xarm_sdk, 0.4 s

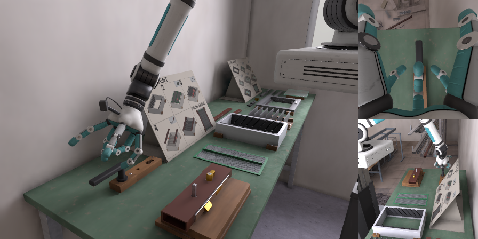R 465 491 105, -10 58 -81, 67 -56 -49, 95, tips 0 -113 134, 103 -33 136, 23 31 147, 9 -12 120, -36 -12 146. Base. Camera -66 808 423, 63 -70 -32, -74 -67 1
arm.set_servo_cartesian([465.1, 491.0, 104.9, -148.9, -19.7, 38.8])
arm.set_gripper_position(512)
arm.move_thumb(0.0, -113.1, 133.5)
arm.move_index(102.6, -33.5, 136.5)
arm.move_middle(22.7, 31.3, 146.7)
arm.move_ring(9.3, -12.0, 120.2)
arm.move_little(-36.5, -11.9, 146.3)
base.move(0.0, 0.0, 0.0)

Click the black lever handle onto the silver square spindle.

arm.set_servo_cartesian([467.9, 492.1, 104.2, -148.8, -20.6, 39.9])
arm.move_thumb(0.0, -112.5, 133.5)
arm.move_index(102.8, -33.6, 136.3)
arm.move_middle(23.1, 31.8, 146.5)
arm.move_ring(8.8, -12.4, 120.4)
arm.move_little(-36.8, -11.9, 146.3)
base.move(-0.2, 0.1, 0.0)
